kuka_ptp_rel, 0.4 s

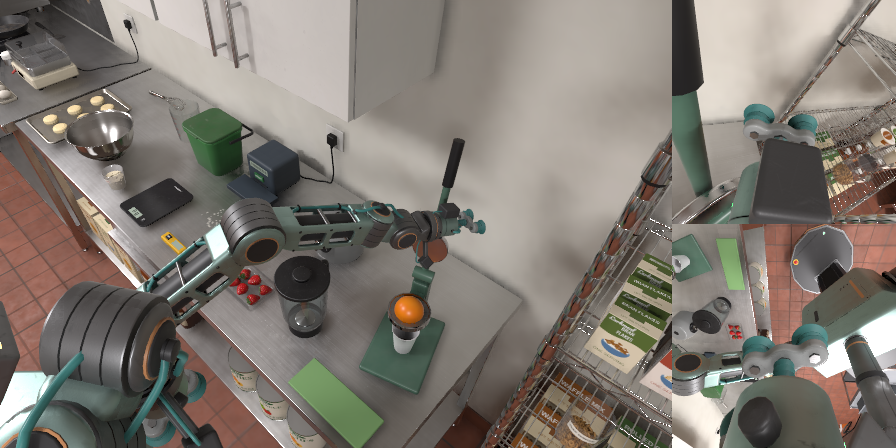R joints 168 8 57 67 -24 -108 108, 322 -4 705, -4 16 -99, -51 -85 -12, 40. L joints 130 17 -17 65 -8 18 9, 813 536 423, 94 28 -17, 31 -93 18, 40. Torso joints 789. Camera 485 -211 1181, 1 70 -71, 100 -2 0

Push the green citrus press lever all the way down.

R: PTP_REL {A1 0.08, A2 -0.04, A3 0.12, A4 0.02, A5 0.07, A6 0.01, A7 0.06}
L: PTP_REL {A1 2.07, A2 1.92, A3 -2.32, A4 3.39, A5 -3.10, A6 2.21, A7 -2.39}
